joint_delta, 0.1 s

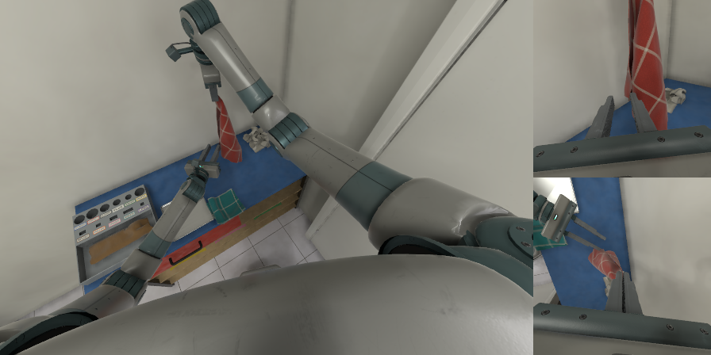R joints 62 -10 -29 72 19 -112 123, 757 44 1181, 30 8 -95, 95 5 30, 2. L joints 15 19 -36 91 -25 -21 -129, 728 104 948, 93 -31 -21, -31 -95 1, 34. Torso joints 897. Base. Head -12 58. Camera 124 -13 1608, 51 -11 -85, -21 -98 0

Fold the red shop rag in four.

R500500500500500499500498 L520501490475511514503497 B500500500
